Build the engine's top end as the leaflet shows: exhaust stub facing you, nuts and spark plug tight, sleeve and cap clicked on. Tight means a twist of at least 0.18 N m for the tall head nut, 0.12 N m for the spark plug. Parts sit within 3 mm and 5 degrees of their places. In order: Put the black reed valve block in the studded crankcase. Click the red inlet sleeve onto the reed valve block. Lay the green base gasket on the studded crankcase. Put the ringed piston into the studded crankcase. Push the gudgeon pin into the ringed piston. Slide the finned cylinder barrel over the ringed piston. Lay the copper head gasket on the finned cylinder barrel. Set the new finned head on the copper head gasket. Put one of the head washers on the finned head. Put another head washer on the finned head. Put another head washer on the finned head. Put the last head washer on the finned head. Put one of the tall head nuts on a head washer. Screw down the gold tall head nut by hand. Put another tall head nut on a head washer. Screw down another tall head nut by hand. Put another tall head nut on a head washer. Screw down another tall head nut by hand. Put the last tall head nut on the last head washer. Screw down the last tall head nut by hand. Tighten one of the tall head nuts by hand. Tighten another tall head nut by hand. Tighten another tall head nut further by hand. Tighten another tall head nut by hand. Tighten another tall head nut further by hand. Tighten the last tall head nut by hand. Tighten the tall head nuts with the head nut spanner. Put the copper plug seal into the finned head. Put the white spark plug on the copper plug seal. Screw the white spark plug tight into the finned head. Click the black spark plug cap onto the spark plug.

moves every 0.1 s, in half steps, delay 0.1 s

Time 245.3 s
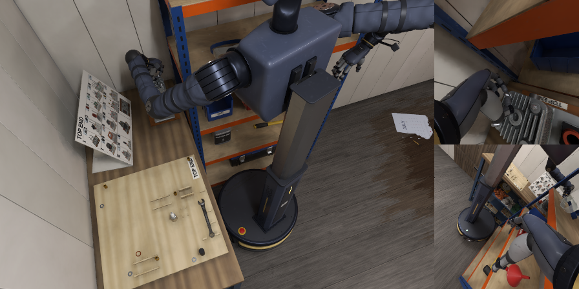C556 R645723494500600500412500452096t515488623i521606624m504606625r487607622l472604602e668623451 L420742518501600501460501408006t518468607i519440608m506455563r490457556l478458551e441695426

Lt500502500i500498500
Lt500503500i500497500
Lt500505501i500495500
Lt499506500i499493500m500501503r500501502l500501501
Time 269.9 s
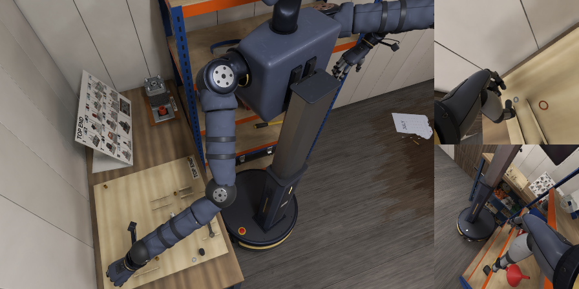C556 R645723494500600500412500452096t515488623i521606624m504606625r487607622l472604602e668623451 L411769294498600499593502537015t517474607i517432608m506457574r490460566l479461560e499690336

L500548498500484498500
L500548498500490500500
L500542498
L502530500
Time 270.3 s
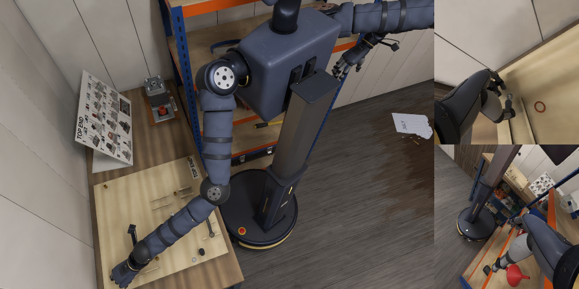C556 R645723494500600500412500452096t515488623i521606624m504606625r487607622l472604602e668623451 L411779294499600500589501546015t517474607i517432608m506457574r490460566l479461560e495695340

L502516500498498500500
hold
hold
Lt500501500
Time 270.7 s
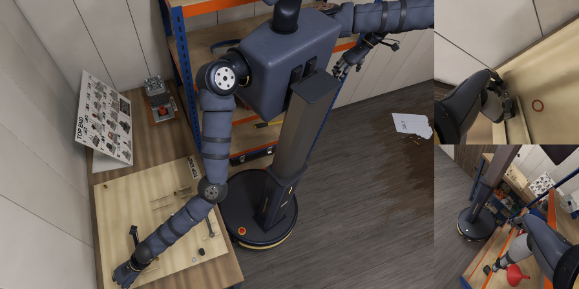C556 R646723494500600500412500452096t515488623i521606624m504606625r487607622l472604602e668623451 L411782294498600499588502547015t517474606i517432608m506457574r490460566l479461560e493697342

hold
hold
Li499499500
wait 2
Lt500496501i500504501
hold
L500504500t500496500i500505500
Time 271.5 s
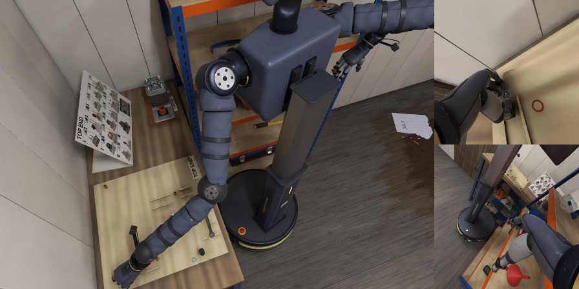C556 R645723494500600500412500452096t515488623i521606624m504606625r487607622l472604602e668623451 L411782294498600499588502547015t517474606i517432607m506457574r490460566l479461560e493697342

Lt500497500i500505500
Li500505500
Lt500498500i500505500
Lt500497500i500505500
